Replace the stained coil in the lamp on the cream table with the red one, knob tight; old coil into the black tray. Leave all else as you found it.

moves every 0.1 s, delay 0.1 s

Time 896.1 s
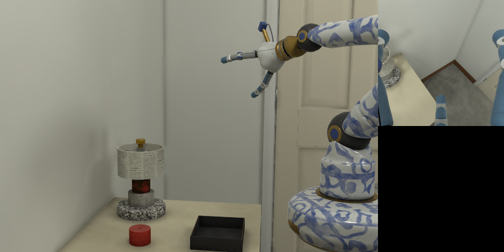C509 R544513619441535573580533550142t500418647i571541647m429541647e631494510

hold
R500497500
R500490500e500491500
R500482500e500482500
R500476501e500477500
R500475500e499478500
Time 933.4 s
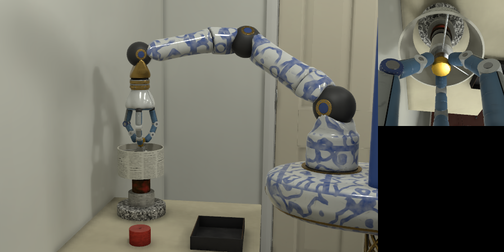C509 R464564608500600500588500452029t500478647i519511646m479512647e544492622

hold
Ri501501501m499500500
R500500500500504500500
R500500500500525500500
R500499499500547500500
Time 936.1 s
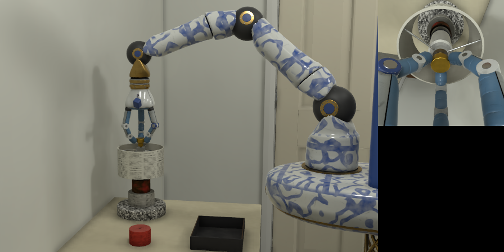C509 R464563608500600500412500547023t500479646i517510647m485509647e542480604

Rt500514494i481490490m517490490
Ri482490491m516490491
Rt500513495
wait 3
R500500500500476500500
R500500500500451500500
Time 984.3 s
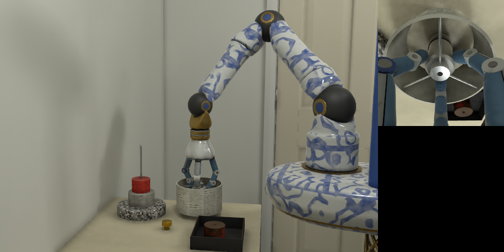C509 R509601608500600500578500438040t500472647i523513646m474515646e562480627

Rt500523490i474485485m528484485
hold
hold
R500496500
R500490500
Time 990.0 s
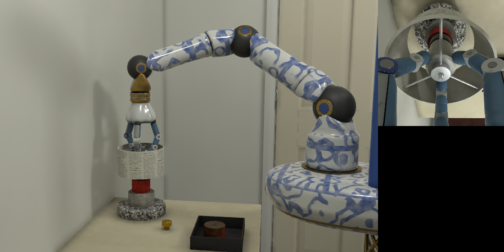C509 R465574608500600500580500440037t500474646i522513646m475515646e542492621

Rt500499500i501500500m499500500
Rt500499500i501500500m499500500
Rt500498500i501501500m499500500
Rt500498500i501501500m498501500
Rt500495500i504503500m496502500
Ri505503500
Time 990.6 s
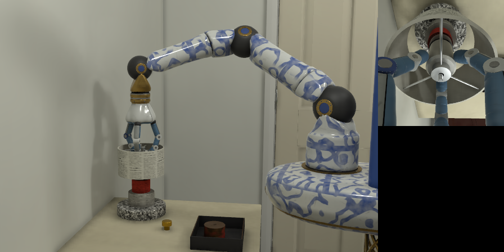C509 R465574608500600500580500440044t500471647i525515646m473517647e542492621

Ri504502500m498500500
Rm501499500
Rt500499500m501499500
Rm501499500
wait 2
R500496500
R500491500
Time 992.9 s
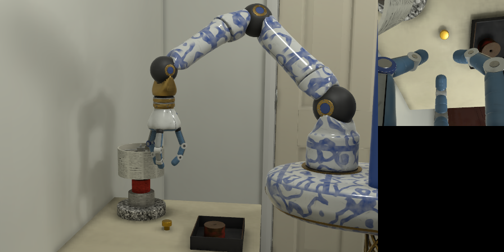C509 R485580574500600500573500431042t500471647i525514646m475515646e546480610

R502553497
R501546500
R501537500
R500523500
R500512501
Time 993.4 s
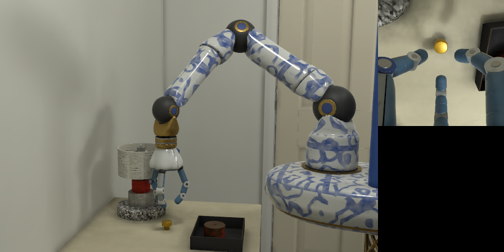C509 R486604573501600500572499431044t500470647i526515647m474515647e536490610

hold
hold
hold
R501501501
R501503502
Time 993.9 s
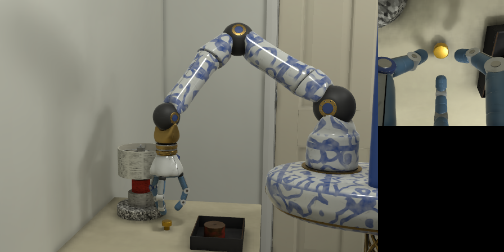C509 R486606573500600500572500431044t500470647i526515647m474515647e536491610

R501507502
R501511501
R500515500
R500517500
R500516501
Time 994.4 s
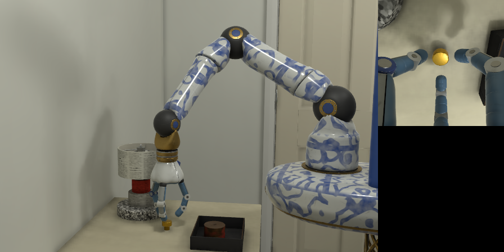C509 R486612574500600500572500431044t500470647i526515647m474515647e534494610

R500513500
R500509500
R500504500
hold
R500500500
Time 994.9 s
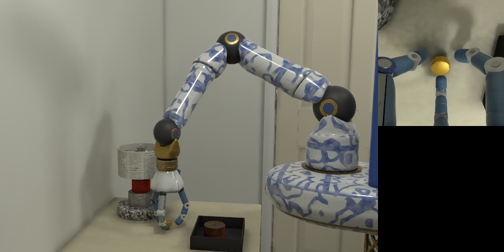C509 R486616574500600500572500431044t500470647i526515647m474515647e532497609

R500500500t500503500i497499500m502498500
Rt500506500i496497500m504497500
Ri496497500
Rt500506500i496497500m504498500
Rt500506500i495498500m504498500
Rt500506500i495498500m504498500
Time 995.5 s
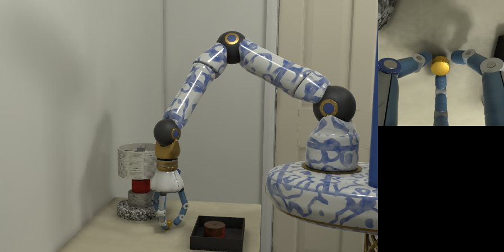C509 R486616574500600500572500431029t500479647i520512647m479512647e532497609

Rt500506500i495498500m504498500
Rt500500499i495497500m500500499
Ri495497500
Rt500505498i497498498m505497498
Rt500510497i494496496m510494496
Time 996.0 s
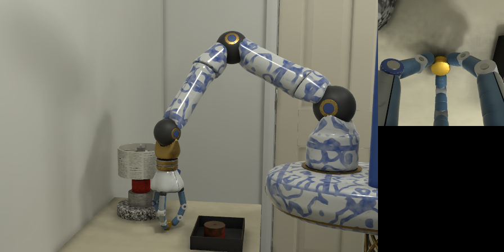C509 R486616574500600500572500431024t500481646i515509647m480512646e532497609

Rt500511496i492495495m512493495
hold
Rt500509497m511492496
hold
hold
hold
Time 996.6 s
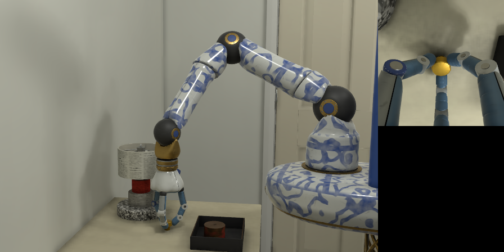C509 R486616574500600500572500431022t500483647i516509646m481512647e532497609

R500496500
R500489500
R500474500i491496495m510491494
R500460500500499500500
R500450500500497500500e521476506
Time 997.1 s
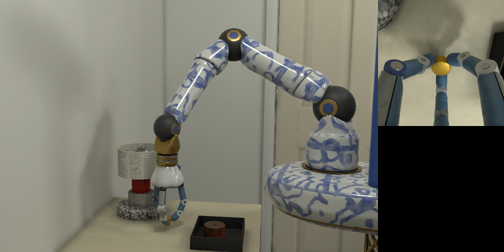C509 R486609574500600500572500431022t500483647i515509646m481512647e536491610

R500445501500494499500t500510495i490494495m513490493
R497443505500492499500t500511495i488494495m514489493
R494444509500492499500t500512494i488493494m515489492
R489448518500492499500
R484451526499492499500m514489493
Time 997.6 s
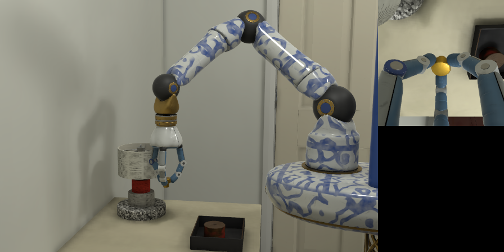C509 R485580576500600500580500440022t500483647i515509646m481511647e548479612

R480455532499493500500
R478459535500494500500
R477464538501494499500
R475469540500495499500
R475481540500497500500
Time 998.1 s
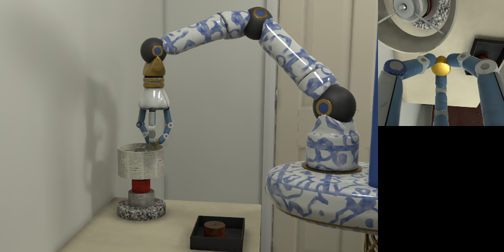C509 R474558594500600500587500450022t500483647i515509646m481511647e549481616

R477491538
R483500528
R490506517501500500500
R496509507e495509504
R499509502
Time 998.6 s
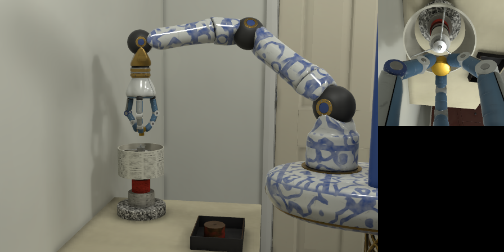C509 R465556608500600499588499452022t500483647i515509646m481511647e545488619

R500506501
hold
R500500500
hold
hold
R499500500
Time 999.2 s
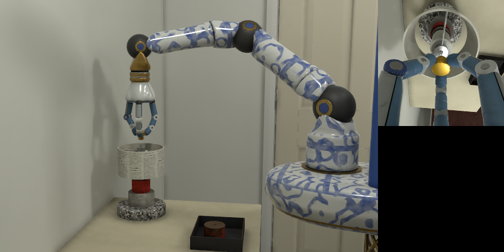C509 R464558608500600500588500452022t500483647i515509646m481511647e544488619

R499501500
R499504500
R500506500
R500507500
R500507500t499511495i488494494m515489492
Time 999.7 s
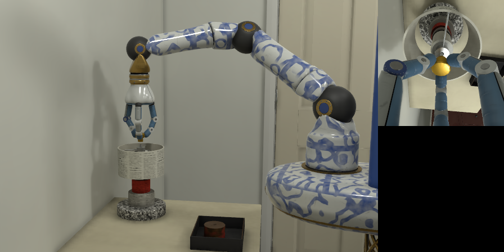C509 R464561608500600500587500452022t500483647i515509646m481511647e544489620

R500507500
R501507500
R501505500
R500503500
hold
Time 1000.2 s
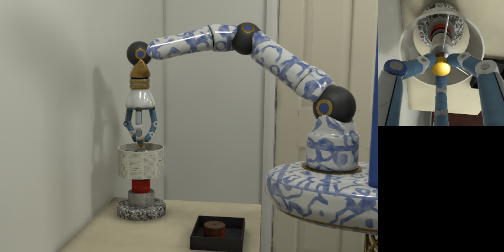C509 R464563608500600500587500452022t500484647i515510646m481511647e544490620

hold
R500501499500524500500t499512494i487493493m516489491
R500501499500549500500
R500501499500561500500
R500500499500562500500
R499500499500562500500e498493489
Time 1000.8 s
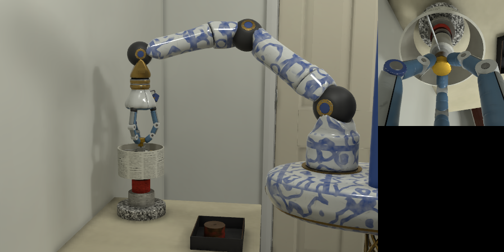C509 R465564608500600500538500408021t500484646i516509646m483513646e544486615

R499500499500562500500t499512495m515486491
R499500499500562500500
R498500500500563500500
R498500500500563500500i484496493m513486492
R498500500500562501500
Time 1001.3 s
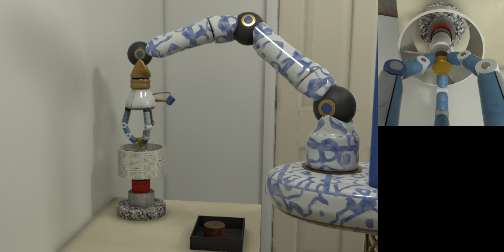C509 R465564608500600500433500425021t500483647i517508646m484512646e543482609

R498500501500562501500
R498500501500563500500
R498500501501562500500t499513494i484497493m514485491e498497489
R499500502501562501500
R499500502501562501500t499513494m513486492
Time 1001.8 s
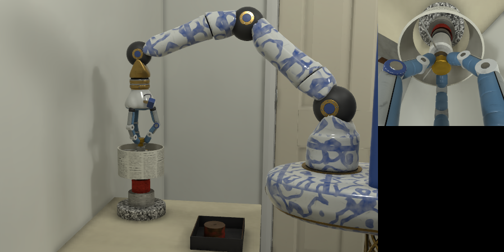C509 R465564607501600500404501527021t500483647i516508646m483511646e542480602

R499500502500563501500
R499500503501563501500
R500500503501562501500
R500500502501562501500
R501500502501562500500
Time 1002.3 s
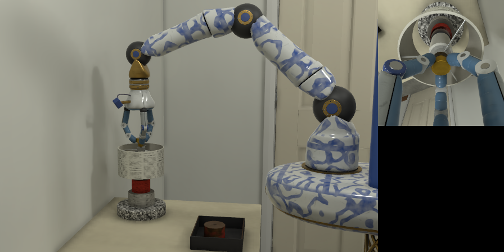C509 R464564607500600500483500599021t500483647i516509646m482511646e540478595

R501500502500562500500
R501500502501562501500e498499490
R502500501501562501500
R502500501501563500500
R502500500500562500500t499513494
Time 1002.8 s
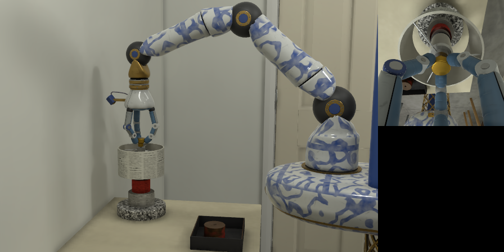C509 R464564608500600500581500559021t500483647i515509646m482510646e539478589

R502500500501559500500t500510496i489497495m511490494
R501500499501537500500t500503499i496499499m504496499
R501500499500515500500t500499500i501500500m499500500
Rt500499500i501501500m499500500
Rt500499499i501501499m498501499
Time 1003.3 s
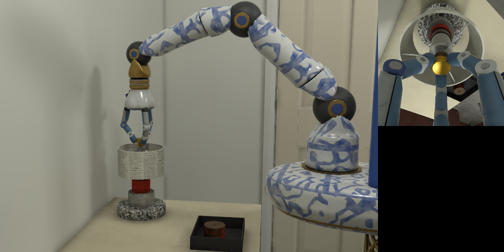C509 R464564608500600500600500495024t500481647i517509647m481511647e538478585

Rt500498500i502502500m498501500
Rt500494500i504503500m495503500
Rt500493499i504503500m497502500
Rt500496499m499500500
Rt500499500
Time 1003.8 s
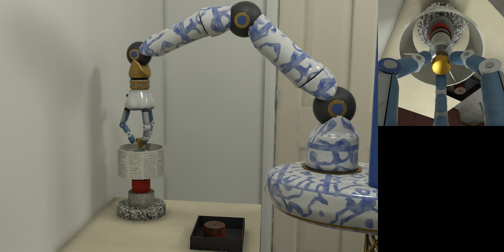C509 R464564608500600500600500495035t500474647i521512646m477513646e538478585

R500500500500496500500t500501500
R500500500500475499500
R500500500500452499500
R500499501500441500500
R500499501500439500500
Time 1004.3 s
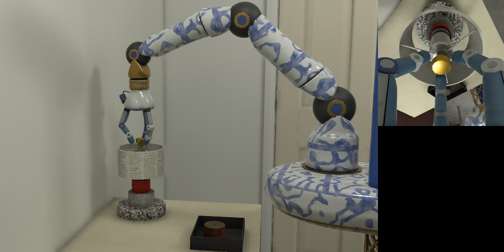C509 R464564608501600500592500540035t500474646i522513646m478513646e539478588

R500499501500439500500e504500516
R500500500499439499500
R500500500499439499500
R500500500500438500500
R500500500500439500500
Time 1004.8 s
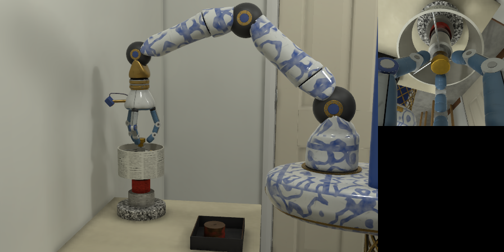C509 R464564608500600500503500600035t500474646i522513646m478513646e541478595

R500499501500439499500
R500500501499438499500
R500500500499439499500
R501499500500439500500e503503516
R500499500500439500500
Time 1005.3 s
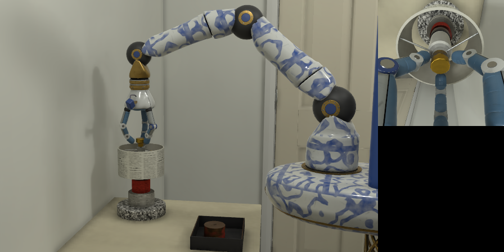C509 R464564608500600500412500547035t500474646i522513646m478513646e542480602

R500500501500438500500
R500500500500438499500
R500500500500438499500
R500500500499439499500
R500500500499440500500
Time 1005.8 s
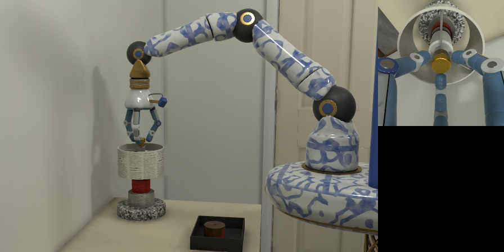C509 R464564608500600500419500441035t500474646i522513646m478513646e543482609

R500499500500439500500
R501500500500439500500e501509515
R500500500500438500500
R500500501500439500500
R500500500500438500500
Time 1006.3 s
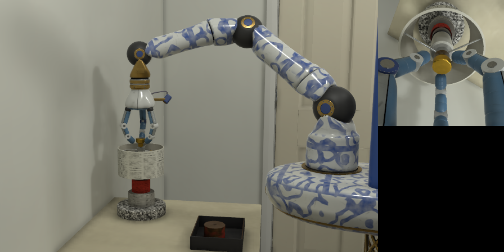C509 R464564608500600500518500402035t500474646i522513646m478513646e544486616

R500500500500439500500
R500500500500443500500t500502500i498499500m502499500e500510512
R501500500500463500500t500505500i496498500m504498500
R500500500500485500500m504498500
Rt500505500i496498500m504498500
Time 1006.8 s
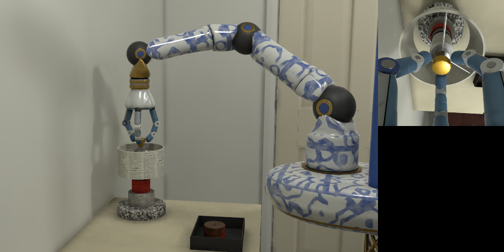C509 R464563608500600500588500452030t500478646i520512646m480511647e544490620

Rt500505500i496497500m500501500
Rt500505500i496497500m499501500
Rt500501500i499499500m502499500
Rt500504498i494496497m508495497
Rt500508496i489494494m513493495
Rm511494495
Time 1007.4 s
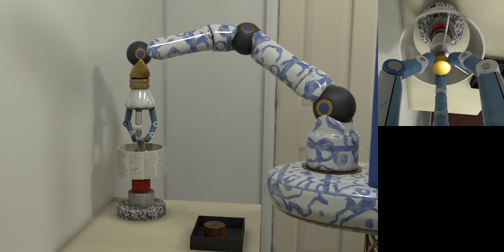C509 R464564608500600500588500452022t500483646i516509646m482510647e544490620

hold
Ri490494495
hold
Rm510494495
hold
R500499500500504500500
R500499500500525500500
R500500500500548500500
R500500500500559500500t500508496i489494494m510493495
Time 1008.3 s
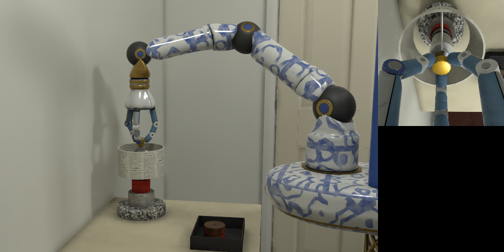C509 R464564608500600500566500425022t500482646i517509646m482511646e544488618

R500499500500561500500t500509495i487494493m511492494
R500499500500561500500t500510495i485493492m513491493e500492489
R500499500500562500500
R499499500500561500500
R499499500501562500500
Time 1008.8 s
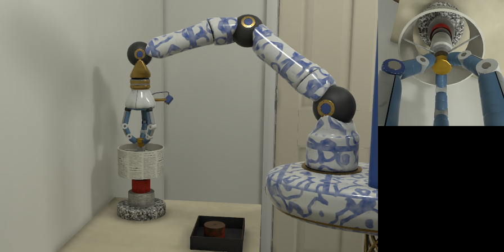C509 R465564608500600499462499408022t500483646i517508646m483510646e543484612

R499499500501562500500
R499499500500561501500
R499499501500562501500e499495490
R499500501500562500500
R499499501500561500500
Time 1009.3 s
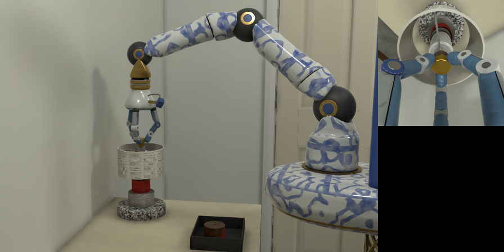C509 R465564608500600500400500495022t500482646i517508646m483510646e542481605

R499499501501561500500
R499500501501562500500
R499500501501561501500
R500499501501561501500
R500499501500561501500
